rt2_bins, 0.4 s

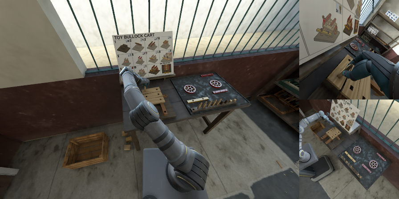R 585 176 933, 21 1 -98, 28 -96 5, 0, tips 14 31 104, 13 51 105, 5 38 53. Base. Camera 17 157 1448, 65 -2 -76, -3 -100 0

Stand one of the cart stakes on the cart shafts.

0 128 128 122 128 128 128 253 127 127 128 128 127 128 128 128 128 128 128 128
